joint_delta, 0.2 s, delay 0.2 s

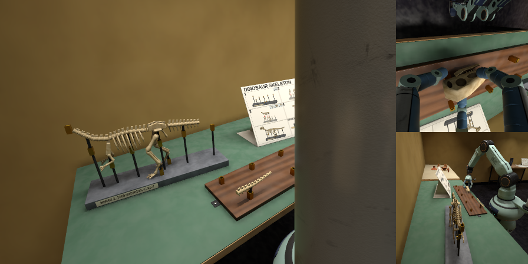R joints 71 40 98 27 63 -146, 196 -395 47, 17 41 -90, 50 75 44, 58, tips 0 -37 147, 32 19 147, -32 19 147. Torso joints 284. Base. Camera -91 310 408, 82 -43 -39, -50 -86 -9

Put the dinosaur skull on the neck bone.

R500500500500500500474t500514500i488493500m511493500 B500500500
